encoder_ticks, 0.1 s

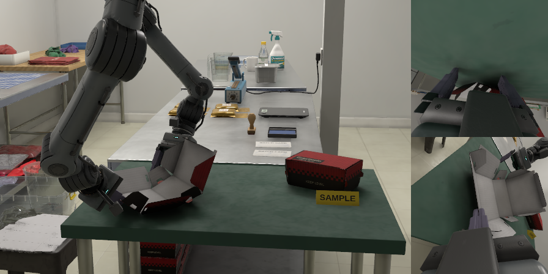R joints -28 27 -77 71 50 17 -42, 30 -86 48, 69 47 -55, 66 -7 75, 1. L joints 42 -3 -106 19 -66 23 136, 285 84 20, -56 -25 -79, 41 -91 0, 94. Torso joints 663. Base. Camera -600 -1349 551, 56 79 -24, 81 -58 -1
1725,2359,1169,2859,2620,2237,1570,1,2531,2017,839,2266,1293,2312,3601,94,663,0,0,2048

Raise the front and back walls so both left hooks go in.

1736,2405,1164,2940,2571,2163,1577,3,2532,2016,837,2264,1294,2315,3602,94,663,0,0,2048
